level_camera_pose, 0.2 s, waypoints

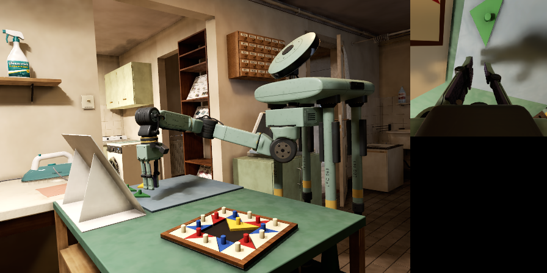R -205 224 994, 1 100 -1, 58 0 82, 24. Base. Camera 294, 0 6 100, 100 5 0
R449556498501600499558500582024 B500500500

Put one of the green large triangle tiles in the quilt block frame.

R434558513500600500561500579024
